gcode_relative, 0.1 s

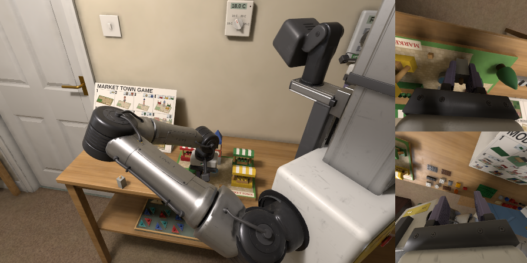R 214 -365 369, 0 0 -100, -19 -98 0, 51. L 388 126 69, 0 0 -100, 64 77 0, 23. Base. Camera -107 451 676, 71 -42 -56, -50 -86 1

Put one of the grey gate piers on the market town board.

T2 G91 G1 X-0.1 Y-0.5 Z-5.0 A0.0 B0.0 C0.0 S13.2
